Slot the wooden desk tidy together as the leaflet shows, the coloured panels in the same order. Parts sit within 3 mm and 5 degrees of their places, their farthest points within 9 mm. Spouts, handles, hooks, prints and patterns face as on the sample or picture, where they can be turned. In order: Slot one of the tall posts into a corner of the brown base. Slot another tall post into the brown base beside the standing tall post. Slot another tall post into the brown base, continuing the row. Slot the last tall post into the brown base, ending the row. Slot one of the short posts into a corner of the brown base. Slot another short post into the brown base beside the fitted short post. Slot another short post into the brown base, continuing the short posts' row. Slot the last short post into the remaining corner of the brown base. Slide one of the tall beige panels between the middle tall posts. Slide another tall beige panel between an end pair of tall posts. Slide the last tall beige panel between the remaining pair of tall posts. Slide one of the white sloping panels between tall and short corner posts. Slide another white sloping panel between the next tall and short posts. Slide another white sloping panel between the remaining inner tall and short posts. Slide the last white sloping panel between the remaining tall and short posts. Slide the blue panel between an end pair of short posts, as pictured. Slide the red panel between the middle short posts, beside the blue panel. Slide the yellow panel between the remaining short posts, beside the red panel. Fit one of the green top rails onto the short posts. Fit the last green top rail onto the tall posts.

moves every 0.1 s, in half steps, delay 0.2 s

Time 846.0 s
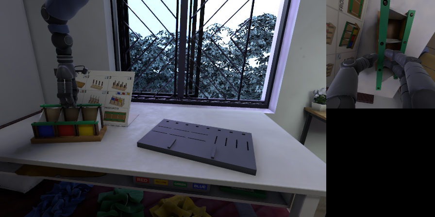C518 R395554434501600498511497401014t500482677i515519678m485518679e477425380

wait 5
Rt500503499i500497499m500496498
Rt500499500i500499500m500499500
Rt500498500i500502500m500502500
Rt500497500i500503500m500503500
Rt500496500i500504500m500504500
Rt500494500i500505500m500505500
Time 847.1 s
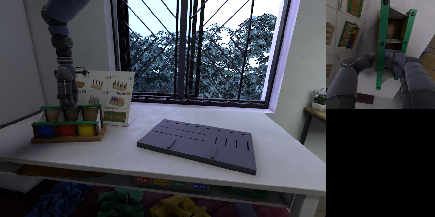C518 R395555434501600498511498401017t500480677i515520678m485520679e477425380

R497496497i500503500
hold
Rm500500499
hold
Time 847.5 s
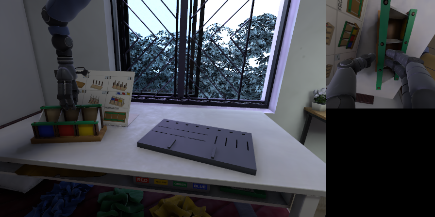C518 R395555434501600498511498401028t500474677i515524678m485525679e477425380

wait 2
R497490500
R497480500e500488497
R503474497503500500500e508484491
R513470494506500500500e517482483
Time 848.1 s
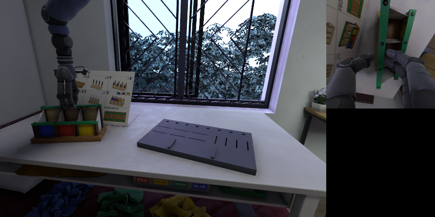C518 R395553434501600498511498401027t500474677i515524678m485524678e477424380

R535474488508500501500
R559486483514500501500
R575496480520502501500
R575498480521502503500
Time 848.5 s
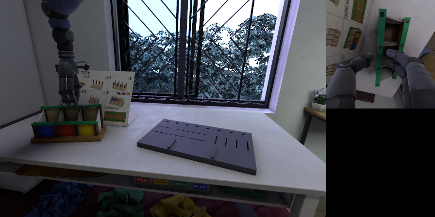C518 R403549432500600504511504401027t500474677i515524678m485524678e485420372

R565498480517500501500e571506435
R551500485514500501500e555506447
R529506491510502499500
R512516495
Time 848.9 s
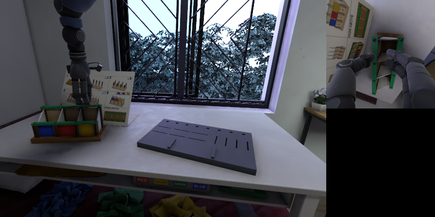C518 R417549429499598517510517402027t500474677i515524678m485524678e500421359

R500518497
R499514498
R499512498
R499512496
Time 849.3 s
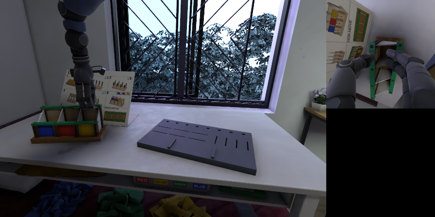C518 R419553429499598520509520402027t500474677i515524678m485524678e502424358

R499516496
R499518496t500501500
R499518496
Rt500501500
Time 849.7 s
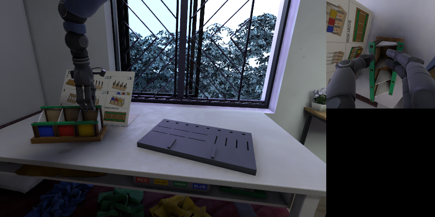C518 R419554429499598521509521403028t500474676i515524678m485524678e503425358

hold
Rt500502501
hold
hold
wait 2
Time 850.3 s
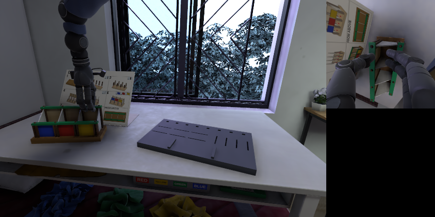C518 R419554429499598522509522403027t500474676i515524678m485524678e503425357

hold
R499514496t500502501
R499510493
R499508493
R499504496
R497500497
R497496497t500503500
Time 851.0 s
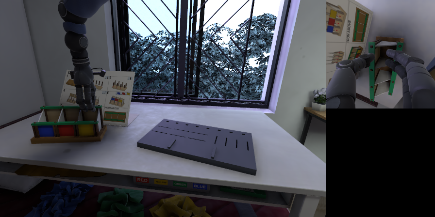C518 R419553428499598521509521403028t500474677i515524678m485524678e503425357

R497494497
R497490497t500503499
R496484498t500501499
R490478498t500499499
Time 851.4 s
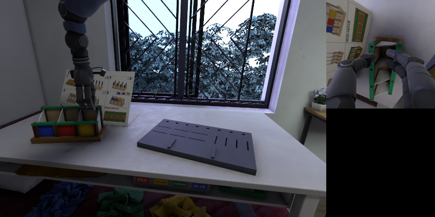C518 R419553428499598520509520402025t500476677i515524678m485524678e503424357

R470480497t500498500e488490511
R448486495t500498500e473490526
R423494493e456494544
R403496492e444500554
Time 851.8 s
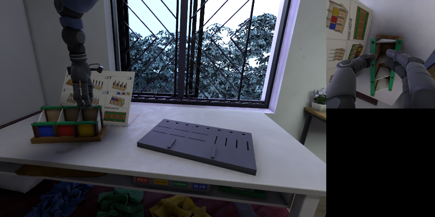C518 R414549427499598519509519402026t500475677i515524678m485524678e500421360

R393498490e435502559
R390498490e432502559
R394496491e428504557
R406498492e434506549
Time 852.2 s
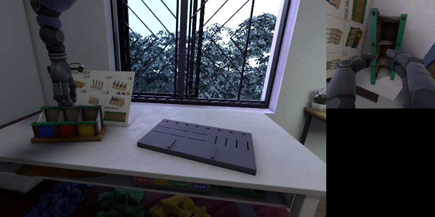C518 R393549426499598519509519402027t500475677i515524678m485524678e485421373

R420498493e445508540
R437500494e457506530
R458506494
R475514495
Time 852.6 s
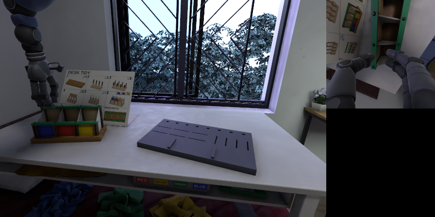C518 R375550424499598519509519402027t500475677i515524678m485524678e472421382

R487518498
R495518497
R499514498
R497512500
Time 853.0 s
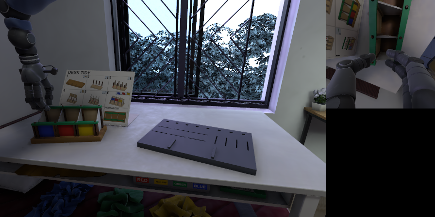C518 R373553424499598519509519402027t500475677i515524678m485524678e469424384

R496514498
R497516497
R497516497
Rt500500501
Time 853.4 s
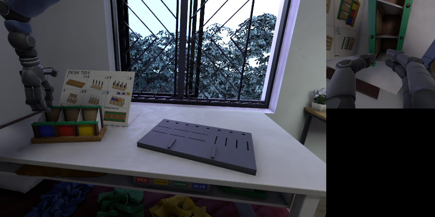C518 R373554424499598521509521403027t500475676i515524678m485524678e469425385

hold
Rt500500502
hold
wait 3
R500514494
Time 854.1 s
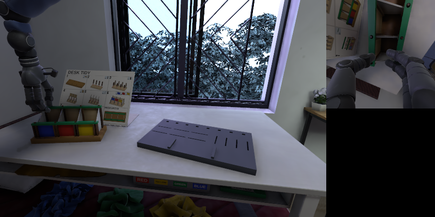C518 R373554424499598522509522403027t500474676i515524678m485524678e469425384

R501512492
R499508493
R499504496
R500500497t500503500
R499496498
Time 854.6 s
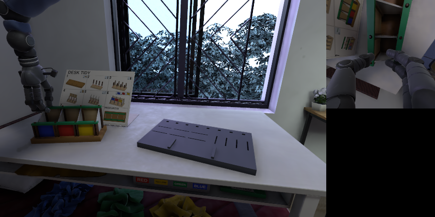C518 R373554423499598521509521403029t500472678i515524678m485524678e470425384

R499494498t500504499
R497490497
R497482497t500501499
R497474500t500496500i500503500m500503500
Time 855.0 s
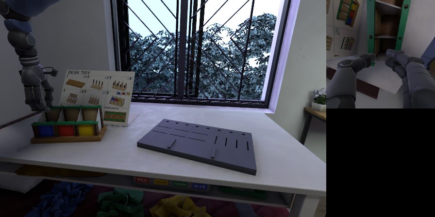C518 R373553423499598520509520402026t500476677i515524678m485524678e470424384

R497456500t500487500i500511500m500512500e506468489
R502436499m500511500e513454481
R519420497e528448468
R541416496497500500500e546450455
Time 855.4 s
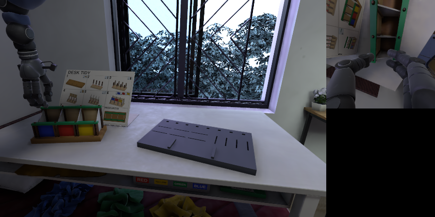C518 R374544423499598520509520402043t500466677i515532678m485532678e470417382

R571432494493500501500e564460442
R593452494490500501500
R603468493489500499500
R603476493490500498500
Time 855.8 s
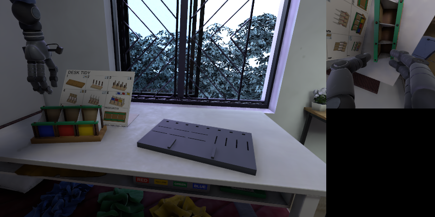C518 R388530422499599516509516402050t500463677i515535678m485535678e483408370

R603478493490500498500e567494437
R603480490490500498500e561492436
R604480489490500498500e557492437
R601478491490500498500
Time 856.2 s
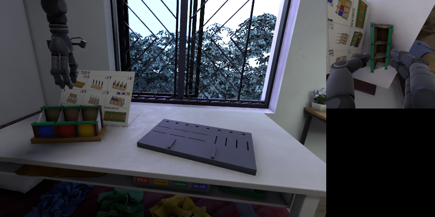C518 R410526420499600509510509401050t500463677i515535678m485535678e497406356

R594480492492500497500
R581484493493500498500
R567486495493500498500e525494462
R551486495e509476471
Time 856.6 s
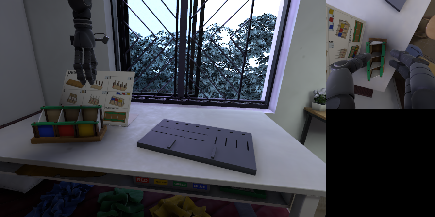C518 R432522419499600502510502400050t500463677i515535678m485535678e507405345

R533490495e499468480
R519492497499500498500e496476490
R507496499
hold
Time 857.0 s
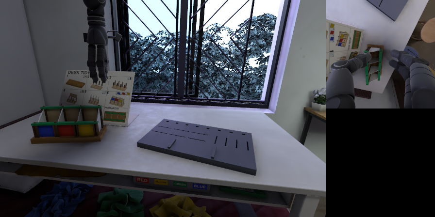C518 R439520418500600500510500400050t500463677i515535678m485535678e507400340

hold
hold
hold
hold
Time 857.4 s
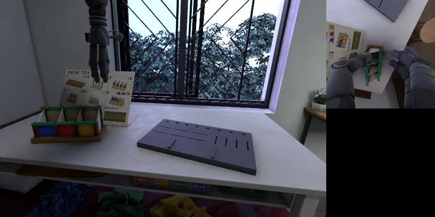C518 R440520418500600500510500400050t500463677i515535678m485535678e507399340

hold
hold
hold
hold
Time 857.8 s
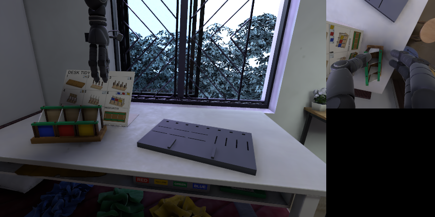C518 R440520418500600500510500400050t500463677i515535678m485535678e507399340

hold
hold
hold
hold
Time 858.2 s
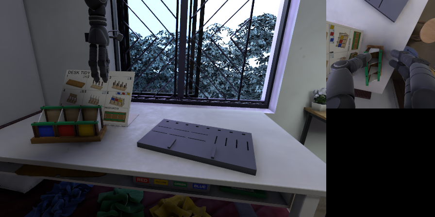C518 R440520418500600500510500400050t500463677i515535678m485535678e507399340

done
